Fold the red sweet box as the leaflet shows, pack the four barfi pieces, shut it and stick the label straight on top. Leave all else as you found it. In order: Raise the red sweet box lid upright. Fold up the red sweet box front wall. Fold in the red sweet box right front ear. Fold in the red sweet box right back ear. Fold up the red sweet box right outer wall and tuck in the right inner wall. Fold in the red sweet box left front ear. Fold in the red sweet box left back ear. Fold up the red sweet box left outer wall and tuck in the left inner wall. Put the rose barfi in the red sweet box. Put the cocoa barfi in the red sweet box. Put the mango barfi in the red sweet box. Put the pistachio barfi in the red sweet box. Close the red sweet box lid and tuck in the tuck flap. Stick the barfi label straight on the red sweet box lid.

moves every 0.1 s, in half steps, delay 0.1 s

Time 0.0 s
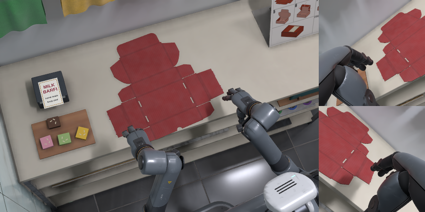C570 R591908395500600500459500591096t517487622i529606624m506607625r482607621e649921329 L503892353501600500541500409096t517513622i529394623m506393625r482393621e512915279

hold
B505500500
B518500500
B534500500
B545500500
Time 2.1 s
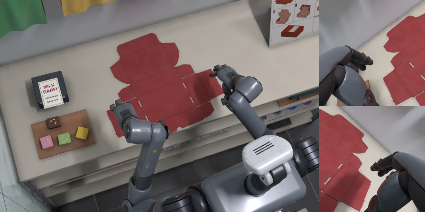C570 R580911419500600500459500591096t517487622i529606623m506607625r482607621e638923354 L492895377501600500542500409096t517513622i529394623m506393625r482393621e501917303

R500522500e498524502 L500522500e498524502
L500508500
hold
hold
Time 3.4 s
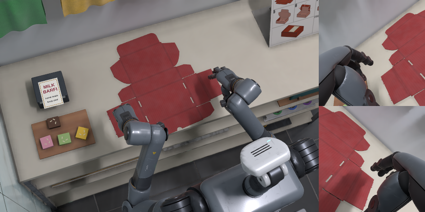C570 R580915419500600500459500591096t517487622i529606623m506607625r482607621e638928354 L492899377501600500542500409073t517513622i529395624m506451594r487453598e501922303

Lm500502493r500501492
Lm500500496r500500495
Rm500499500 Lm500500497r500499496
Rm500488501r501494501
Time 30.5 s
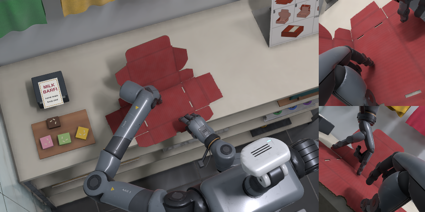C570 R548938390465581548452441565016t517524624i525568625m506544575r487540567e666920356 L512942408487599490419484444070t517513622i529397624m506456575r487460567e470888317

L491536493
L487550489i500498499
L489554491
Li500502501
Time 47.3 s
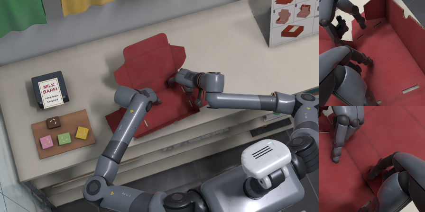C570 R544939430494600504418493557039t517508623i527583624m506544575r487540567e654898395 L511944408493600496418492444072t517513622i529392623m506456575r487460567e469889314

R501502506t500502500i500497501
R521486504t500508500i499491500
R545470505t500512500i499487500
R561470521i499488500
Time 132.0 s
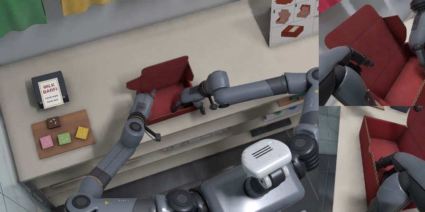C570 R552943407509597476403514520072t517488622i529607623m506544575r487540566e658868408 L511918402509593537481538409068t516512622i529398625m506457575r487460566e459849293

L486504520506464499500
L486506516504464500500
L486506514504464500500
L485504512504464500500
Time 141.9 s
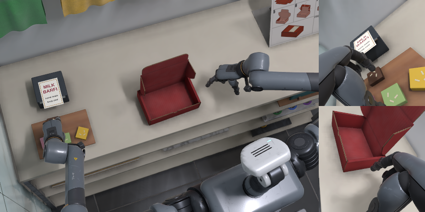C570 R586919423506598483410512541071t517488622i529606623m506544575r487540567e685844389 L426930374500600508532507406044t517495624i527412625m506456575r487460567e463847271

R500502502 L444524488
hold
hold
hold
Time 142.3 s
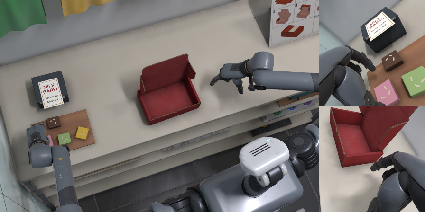C570 R588920424506598483410513541071t517488622i529605623m506544575r487540567e686843388 L413935371499600507538507408044t517495624i527412625m506456575r487460567e462853272

hold
hold
L500500498
L502496496
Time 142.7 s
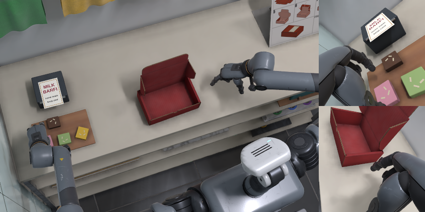C570 R588920424506598483410513541071t517488622i529605623m506544575r487540567e686843388 L414934371498600507538507408044t517495624i527412625m506456575r487460567e462853272

L504496496
hold
hold
hold
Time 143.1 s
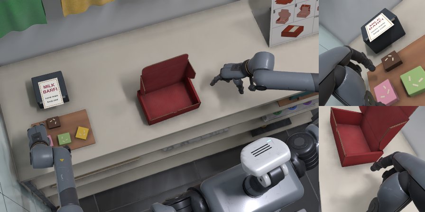C570 R588920424506598483410513541071t517488622i529605623m506544575r487540567e686843388 L414934371498600507538507408044t517495624i527412625m506456575r487460567e462852272

hold
hold
L498522500t500496500i500505500
L496544502500502500500
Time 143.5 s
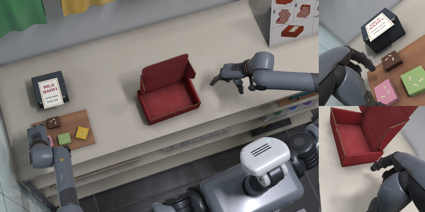C570 R588920424506598483410513541071t517488622i529605623m506544575r487540567e686843388 L414934371498600507538507408044t517495624i527412625m506456575r487460567e462852272

L498546502
L498534500t500497500i500505500
L500518498i500505500
Lt500498500i500505500
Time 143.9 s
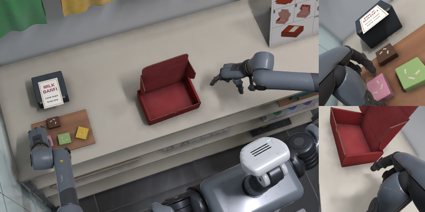C570 R588920424506598483410513541071t517488622i529606623m506544575r487540567e686843388 L413943371499600507537507407037t517491624i527418625m506456575r487460567e461859273

Lt500497500i500505500
Lt500497500i499505500
Lt500497500i499505500
Lt500496500i499505500
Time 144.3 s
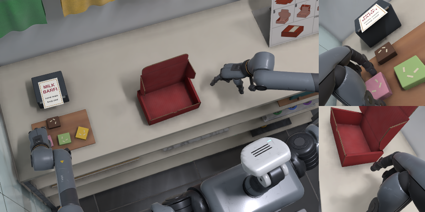C570 R588920424506598483410513541071t517488622i529605623m506544575r487540567e686843388 L414943371499600507537507407032t517489624i526424625m506456575r487460567e461859273

Lt500495500i499505500
Li499506500
Lt501497500i500503499m500500499r500500499
Lt501493499i500506498m500500497r500500497
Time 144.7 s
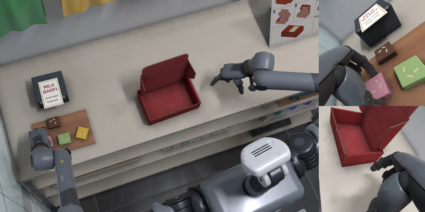C570 R588920424506598483410513541071t517488622i529606623m506544575r487540567e686843388 L414943371499600507537507407029t517488624i526429625m506456575r487460567e461859273

Lt501492499
Lt501491499i500506499m500500497r500500497
Lm500500497r500500497
Lm500500497r500500497
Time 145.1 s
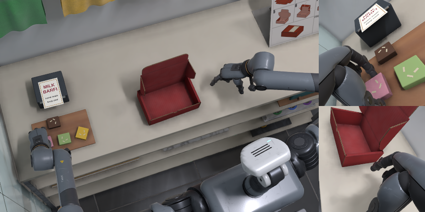C570 R588920424506598483410513541071t517488622i529605623m506544575r487540567e686843388 L414943371499600507537507407028t517488623i526430624m506456572r487460564e461859273

Lm500500497r500500497
hold
Lm500500497r500499498
hold
hold
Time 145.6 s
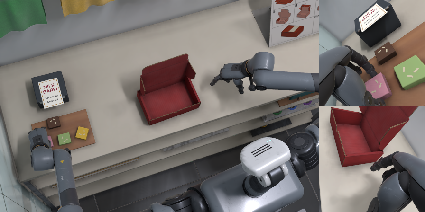C570 R588920424506598483410513541071t517488622i529605623m506544575r487540567e686843388 L414943371499600507537507407027t517487623i526430625m506456567r487459560e461859273

Lm500499498r500499498
hold
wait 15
L500486500
L502468502
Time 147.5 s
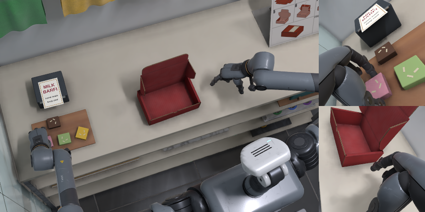C570 R588920424506598483410513541071t517488622i529605623m506544575r487540567e686843388 L414943371499600507537507407027t517487623i526430625m506455565r487458558e461859273

L515446504
L537434508
L564446515
L587468520
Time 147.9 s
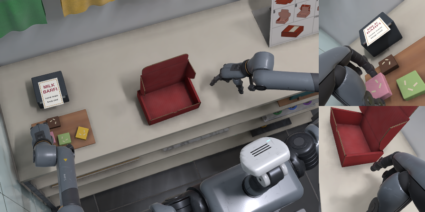C570 R588920424506598483410513541071t517488622i529606623m506544575r487540567e686843388 L419931372498600507537507407027t516487623i526430625m506455565r487458558e462851271

L595478521
L595478521
L595482521
L597486523
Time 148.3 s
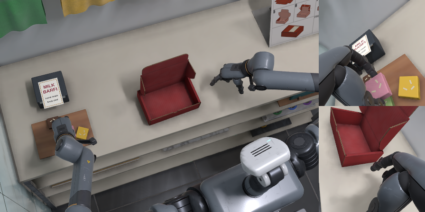C570 R588920424506598483410513541071t517488622i529605623m506544575r487540567e686843388 L439926376498600507537507407027t516487623i526430625m506455565r487458558e464844269

L597490523
L597498521
L597500523
L597500523e490550517
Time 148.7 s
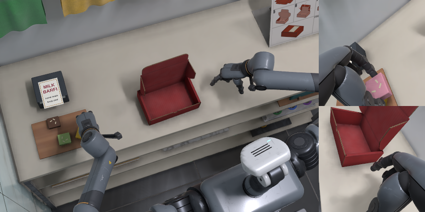C570 R588920424506598483410513541071t517488622i529605623m506544575r487540567e686843388 L458924380498600507537507407027t516487623i526430625m506455565r487458558e463847269

L597500521500502500500e488560522
L597500523e491570529
L599502522
L599500521
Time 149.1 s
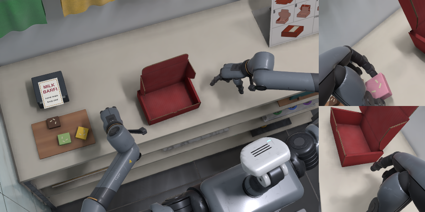C570 R588920424506598483410513541071t517488622i529605623m506544575r487540567e686843388 L482923386497600507536508407027t516487623i526430625m506455565r487458558e461861273

L597500519
L599500521
L596500527
L593500535e520564588
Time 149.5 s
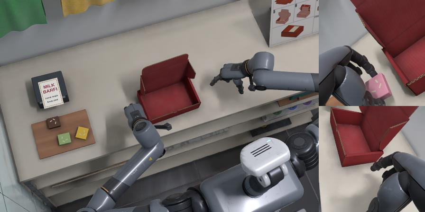C570 R588920424506598483410513541071t517488622i529605623m506544575r487540567e686843388 L503923390498600507536508407027t516487623i526430625m506455565r487458558e462878285

L590500544e526554598
L585500552e534546603
L580502561e542538602
L576502567e548528599
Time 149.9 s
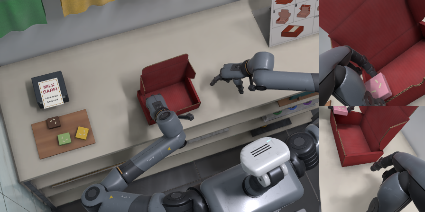C570 R588920424506598483410513541071t517488622i529605623m506544575r487540567e686843388 L522923400498600507536507407027t516487623i526430625m506455565r487458558e468891306

L571502570e549518593
L563504573e550510585
L549518573e546506569
L534538568
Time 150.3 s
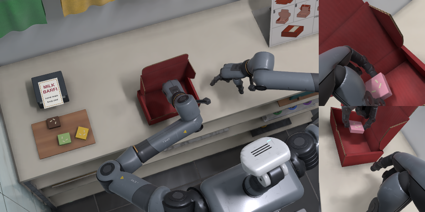C570 R588920424506598483410513541071t517488622i529605623m506544575r487540567e686843388 L537925416497600507536507407027t517487623i526430625m506455565r487458558e479895327

L517564544
L504582518
L498570500
L498546496
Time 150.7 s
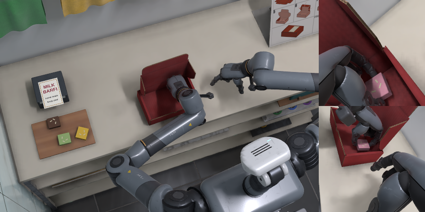C570 R588920424506598483410513541071t517488622i529606623m506544575r487540567e686843388 L541939424497600506536507407027t516486623i526430625m506455565r487458558e487899334

L498524498
L498512500
hold
L498506498
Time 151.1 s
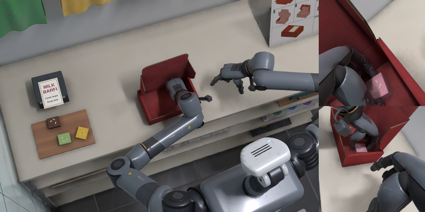C570 R588920424506598483410513541071t517488622i529606623m506544575r487540567e686843388 L541943424498600507536507407027t516486623i526430625m506455565r487458558e487901332

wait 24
L498506500t501496500i500505499
L496506502t500499500i500502500
L496506502t500501500i500499500
L496506502t500501500i500498500e496494502
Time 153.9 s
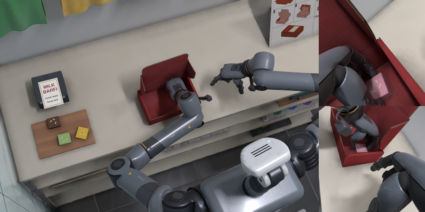C570 R588920424506598483410513541071t517488622i529606623m506544575r487540567e686843388 L541943424498600507536507407028t516487623i526429625m506455565r487458558e488901332

L496504502t500502500i500498500
L496502500i500497500
L499492494t501507500i501491500m500500502r500501502
L501482490t501514500i502482499m500501505r500501505
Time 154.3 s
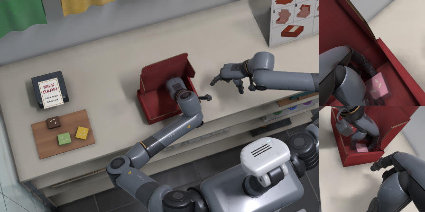C570 R588920424506598483410513541071t517488622i529606623m506544575r487540567e686843388 L541943424498600507536507407031t516488623i526426625m506455565r487458558e487900332

L505464487i502483499m500501507r500502506
L506450485t500505501i501490500m500501507r500501506
L506438483t500499500
L501436478i500501500m500500503r500500503
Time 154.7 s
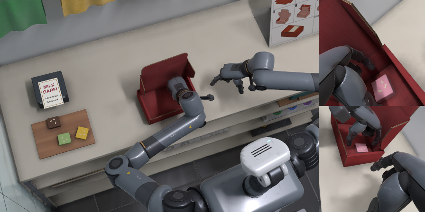C570 R588920424506598483410513541071t517488622i529605623m506544575r487540567e686843388 L542934422498600507536507407051t517500623i528409625m506456573r487460565e486899332

L480454454t500498500e469486473
L453476429500502500500i500501500e448488438
L434488419e442488414
L429490424e443482406
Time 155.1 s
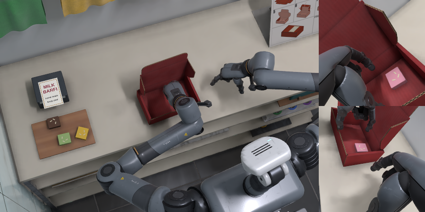C570 R588920424506598483410513541071t517488622i529605623m506544575r487540567e686843388 L535925410498600508535508407048t517498623i528410625m506456575r487460567e479896326

L422492433500502500500e448472401
L418494439e452460397
L413496448e458448396
L408496456500502502500
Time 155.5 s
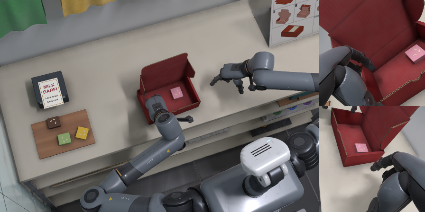C570 R588920424506598483410513541071t517488622i529606623m506544575r487540567e686843388 L518923396498600508535508407047t517497624i527410625m506456575r487460567e467890304

L402498469
L399500482
L398500492500500500500
L397500498
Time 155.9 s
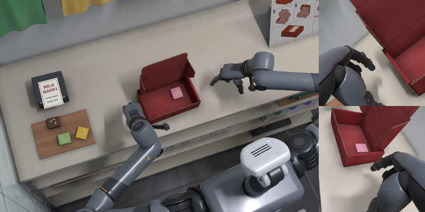C570 R588920424506598483410513541071t517488622i529605623m506544575r487540567e686843388 L497923390498600508534509406047t517497624i527410625m506456575r487460567e462876285

L397500498502502500500e496432462
Re498494500 L397500494e500436466
L396498492e501448478
L396500492500500502500
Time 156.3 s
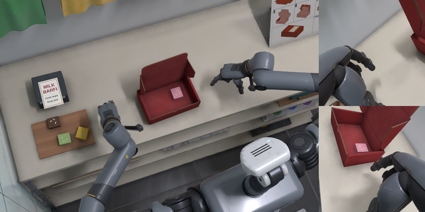C570 R588920424506598483410513541071t517488622i529606623m506544575r487540567e685843388 L474924390498600509532509406047t517497624i527410625m506456575r487460567e461862276

L397500494500502502500
L399502494
L399508494502502500500
L399516494
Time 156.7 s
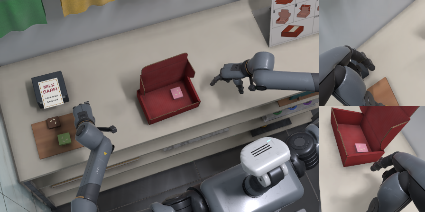C570 R588920424506598483410513541071t517488622i529606623m506544575r487540567e685842388 L452924389498600509531510405047t517497624i527410625m506456575r487460567e461855274

L400524492
L403530493500500502500
L403534493500502502500
L411532494502502502500
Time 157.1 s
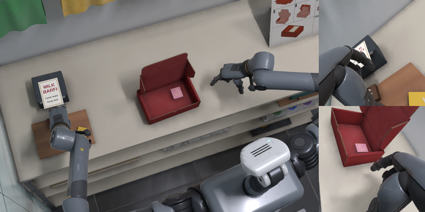C570 R588920424506598483410513541071t517488622i529606623m506544575r487540567e685842388 L430930387498599510530510405047t517497624i528410625m506456575r487460567e461857276

L447520496
L484506498
hold
L502498498
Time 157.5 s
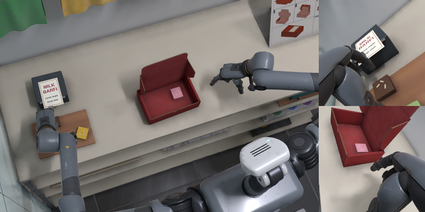C570 R588920424506598483410513541071t517488622i529606623m506544575r487540567e685842388 L420934387498599511529511405047t517497624i527410625m506456575r487460567e460860280

hold
L500502500t500498500i500502500
L497516508t500495500i500505500
L494534517
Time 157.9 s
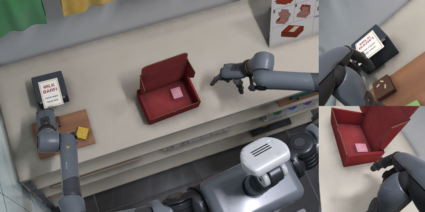C570 R588920424506598483410513541071t517488622i529606623m506544575r487540567e685842388 L420934387498599511529511405046t517497624i527411625m506456575r487460567e460860279

L494540517t500496500i500505500
L495534513t500496500i500505500
L497522506i500505500
L499514506t500497500i500505500
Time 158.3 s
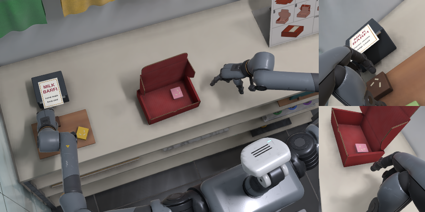C570 R588919424506598483410513541071t517488622i529606623m506544575r487540567e685842388 L419942390498599511529512405037t517491624i527418625m506456575r487460567e460867283

Lt500497500i500505500
Li500505500
L500504498t500496500i499505500
Lt500496500i499505500
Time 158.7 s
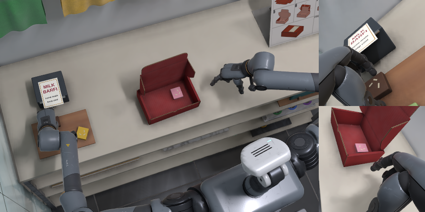C570 R588920424506598483410513541071t517488622i529606623m506544575r487540567e685842388 L419942390498599511529511405033t517490623i526424625m506456575r487460567e460868284

Lt500495500i499505500
Lt500495500i499505500
Lt500495500i499505500
Lt500495500i499506500
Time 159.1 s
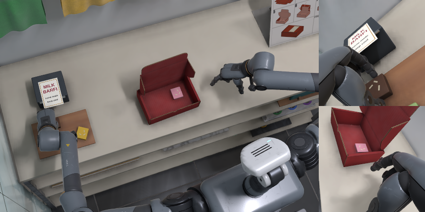C570 R588920424506598483410513541071t517488622i529606623m506544575r487540567e685842388 L419942390498599511529511405027t516487623i526430625m506456575r487460567e460868284

Lt501496500i500503499
Lt501493499i500506498m500500497r500500497
hold
Lt501491499i500507498m500500497r500500497
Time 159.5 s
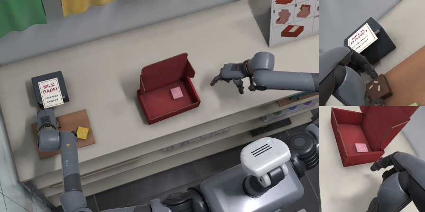C570 R588920424506598483410513541071t517488622i529606623m506544575r487540567e685842388 L419942390498599511529511405025t516486624i525432625m506456574r487460566e460868284

Lm500500497r500500497
Lt501492500m500500497r500500497
Lm500500497r500500497
hold
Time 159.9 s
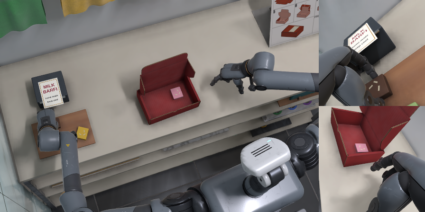C570 R588920424506598483410513541071t517488622i529606623m506544575r487540567e685842388 L419942390498599511529511405024t516486623i525433624m506456569r487460561e460868284

Lm500500497r500499498
L498504500
L500502500
L501488494i500506499m500499498r500499499
L507470489
L523446489
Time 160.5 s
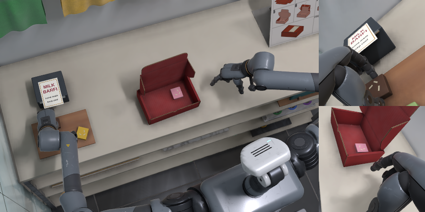C570 R588920424506598483410513541071t517488622i529606623m506544575r487540567e685842388 L419942390498599511529511405024t516485624i525433624m506456566r487459559e460867283

L543434493
L565446508498498500500
L583464524
L593476521e499486494
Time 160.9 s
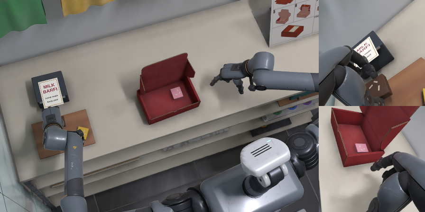C570 R588920424506598483410513541071t517488622i529606623m506544575r487540567e685842388 L428930389497599511530511405024t516485624i525432625m506455565r487458558e460859278

L596476509500498498500e501484488
L597480501e500490486
L598486496500498500500
L601494500
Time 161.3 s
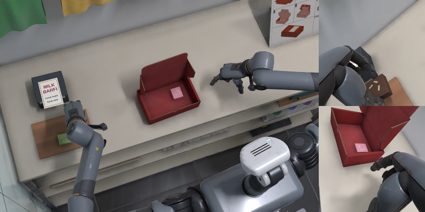C570 R588920424506598483410513541071t517488622i529606623m506544575r487540567e685842388 L449925391497599510532510406024t516485624i525432625m506455565r487458558e461857276

L601500504
L599502504498498498500
L599502502
L599500502
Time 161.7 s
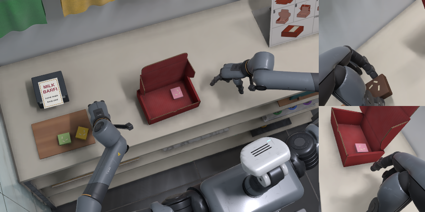C570 R588920424506598483410513541071t517488622i529606623m506544575r487540567e685842388 L470924391497599509533510406024t516485624i525432625m506455565r487458558e461862276

L599500502e502548530
L601500500500498498500e502548536
L600500498498498498500
L599500504
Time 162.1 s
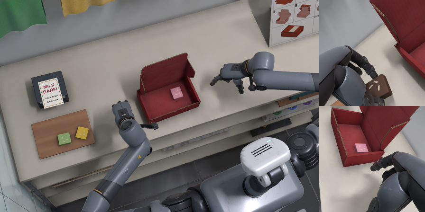C570 R588920424506598483410513541071t517488622i529606623m506544575r487540567e685842388 L492923391497600509534510407024t516485624i525432625m506455565r487458558e461872282

L595500517
L585502540500498500500
L574502562e531552605
L561502577498498498500e535534609
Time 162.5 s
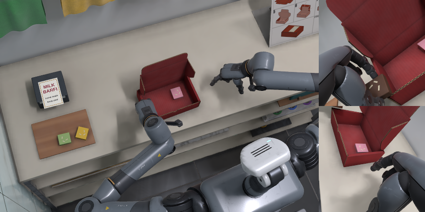C570 R588920424506598483410513541071t517488622i529606623m506544575r487540567e685842388 L510923394497600509535509407024t516485624i525432625m506455565r487458558e465887298

L550506585e538524600
L536520582e540518582
L523538572500498500500e535516560
L511564545e527522527
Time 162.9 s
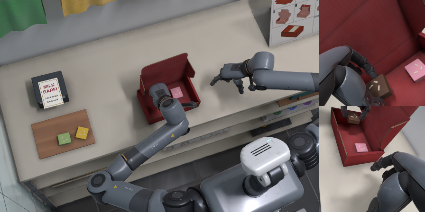C570 R588920424506598483410513541071t517488622i529606623m506544575r487540567e685842388 L523925411498600507536507407024t516485624i525432625m506455565r487458558e473893319

L504582516e520528498
L498570500e511522487
L498546496e505514489
L498524498
